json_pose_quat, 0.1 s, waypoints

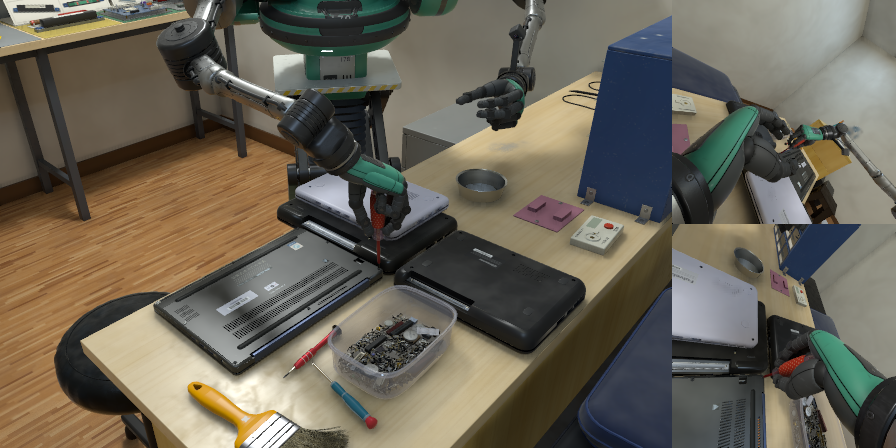R 580 3 97, 4 3 -100, -19 98 2, 9, tips 16 33 124, 24 57 125, 6 58 125, -10 43 56, -22 41 51. L 363 211 207, 37 -93 -2, -93 -36 -3, 42, tips 15 -18 124, 23 -75 126, 6 -75 125, -10 -40 66, -21 -39 60. Base. Camera 1373 -137 584, -85 8 -51, 11 99 -2
{"right": {"position": [0.580, 0.003, 0.097], "rotation": [0.022, -0.096, 0.995, 0.011], "gripper": 0.009, "thumb": [0.016, 0.033, 0.124], "index": [0.024, 0.057, 0.125], "middle": [0.006, 0.058, 0.125], "ring": [-0.010, 0.043, 0.056], "little": [-0.022, 0.041, 0.051]}, "left": {"position": [0.363, 0.211, 0.207], "rotation": [0.385, 0.584, -0.412, 0.584], "gripper": 0.042, "thumb": [0.015, -0.018, 0.124], "index": [0.023, -0.075, 0.126], "middle": [0.006, -0.075, 0.125], "ring": [-0.010, -0.040, 0.066], "little": [-0.021, -0.039, 0.060]}, "base": [0.000, 0.000, 0.000]}

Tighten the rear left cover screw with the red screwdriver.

{"right": {"position": [0.579, 0.002, 0.095], "rotation": [0.023, -0.013, 1.000, 0.009], "gripper": 0.001, "thumb": [0.017, 0.048, 0.120], "index": [0.023, 0.051, 0.123], "middle": [0.006, 0.051, 0.122], "ring": [-0.010, 0.044, 0.056], "little": [-0.022, 0.041, 0.052]}, "left": {"position": [0.363, 0.211, 0.206], "thumb": [0.015, -0.018, 0.125], "ring": [-0.010, -0.041, 0.066]}, "base": [0.000, 0.000, 0.001]}
